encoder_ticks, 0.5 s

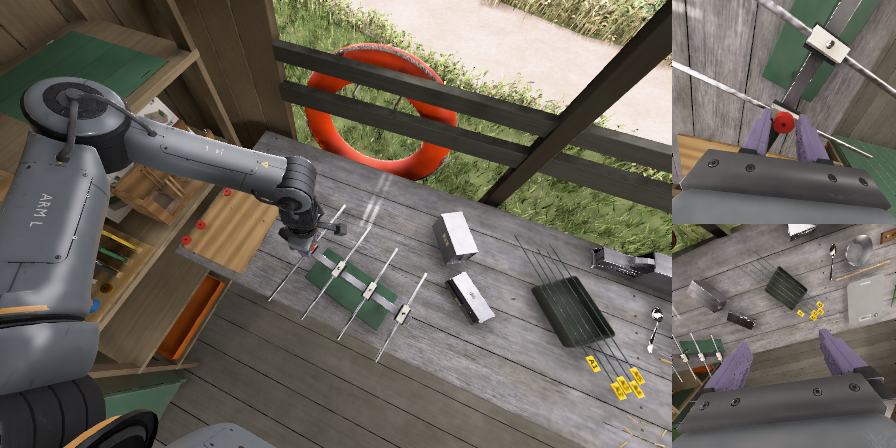R joints 137 12 131 62 68 63 26, 538 -524 488, 1 1 -100, -10 -100 -1, 94. L joints 97 37 -121 110 -63 -4 -104, 425 199 124, 0 0 -100, -99 -10 0, 36. Torso joints 584. Base. Camera 217 25 796, 40 18 -90, 40 -91 0
3607,2188,3535,2758,2824,2759,2345,94,3148,2471,667,3302,1337,2003,869,36,584,0,0,2048

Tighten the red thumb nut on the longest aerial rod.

3602,2184,3529,2764,2823,2748,2340,94,3084,2494,747,3291,1283,1969,1564,36,588,0,0,2048
